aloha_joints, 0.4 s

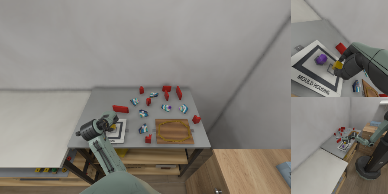R joints -95 13 119 -32 -97 23, 138 527 62, 19 3 -98, 56 82 13, 13, tips 20 34 148, 21 77 150, 9 54 75, -14 52 67. Torso joints 595. Base. Head 56 45. Camera 75 68 728, 40 59 -71, 83 -56 0
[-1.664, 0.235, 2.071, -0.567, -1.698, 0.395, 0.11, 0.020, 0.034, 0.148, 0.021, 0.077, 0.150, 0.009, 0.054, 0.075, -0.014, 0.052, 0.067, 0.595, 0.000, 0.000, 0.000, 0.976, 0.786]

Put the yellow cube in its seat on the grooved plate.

[-1.661, 0.221, 2.061, -0.558, -1.673, 0.410, 0.00, 0.020, 0.046, 0.145, 0.023, 0.066, 0.147, 0.009, 0.054, 0.075, -0.014, 0.052, 0.067, 0.595, 0.000, 0.000, 0.000, 0.975, 0.786]
